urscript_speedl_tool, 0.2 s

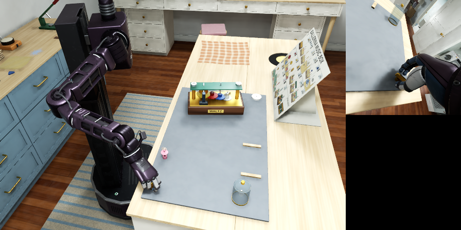R -111 791 586, 0 100 0, 73 0 -68, 25, tips 12 21 105, 20 58 106, 5 58 105, -8 34 55, -18 33 50. Base. Camera 1704, -3 64 77, 100 5 0

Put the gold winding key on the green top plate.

speedl(in_tool([0.000, 0.000, 0.000, 0.00, 0.00, 0.00]), a=5)
rq_move(186)
set_thumb([0.000, 0.016, 0.000])
set_index([0.000, -0.015, -0.001])
set_middle([0.000, -0.014, -0.002])
set_ring([0.000, 0.000, 0.000])
set_little([0.000, 0.000, 0.000])
set_base([0.000, 0.000, 0.00])
